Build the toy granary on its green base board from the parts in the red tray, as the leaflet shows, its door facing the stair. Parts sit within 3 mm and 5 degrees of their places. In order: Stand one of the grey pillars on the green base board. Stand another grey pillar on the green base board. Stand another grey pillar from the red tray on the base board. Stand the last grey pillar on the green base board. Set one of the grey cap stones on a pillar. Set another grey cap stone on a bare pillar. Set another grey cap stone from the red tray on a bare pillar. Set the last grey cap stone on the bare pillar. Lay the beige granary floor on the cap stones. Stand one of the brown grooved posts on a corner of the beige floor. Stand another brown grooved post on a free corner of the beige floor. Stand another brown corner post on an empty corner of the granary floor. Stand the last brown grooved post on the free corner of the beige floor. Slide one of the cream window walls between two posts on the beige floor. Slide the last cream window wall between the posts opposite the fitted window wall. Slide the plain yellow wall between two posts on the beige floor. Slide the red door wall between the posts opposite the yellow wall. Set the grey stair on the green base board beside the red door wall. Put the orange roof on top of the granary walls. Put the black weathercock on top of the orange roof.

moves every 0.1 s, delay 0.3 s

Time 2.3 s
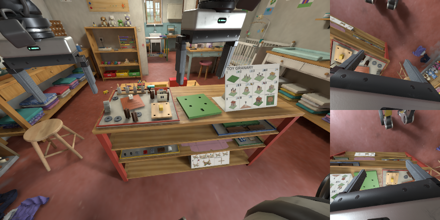C538 R520528314500600500406500465110e586486290 L433539310500600500406500466110e395495250 E479538

hold
B502500496
B507500488
B514500477
B520499467
L500501502 B526499457
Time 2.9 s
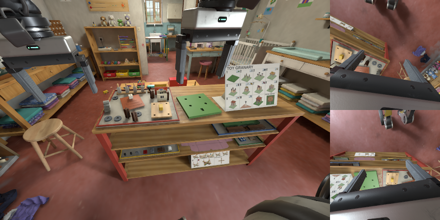C538 R520528314500600500406500465110e586486290 L433538310500600500406500466110e395495250 E479538

R501500500 L501500501 B531499449
L501500501 B536498441
R501500501 B539497434
L501500501 B542497429
B545497425
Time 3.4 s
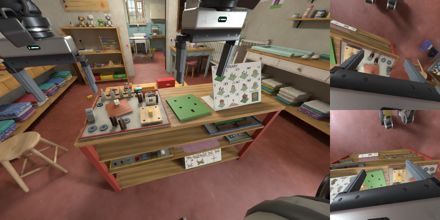C538 R520528314500600500406500465110e586487290 L433538310500600500406500466110e395495250 E479538

B547497422
B548497420
B547496420
B547496421
B545497424
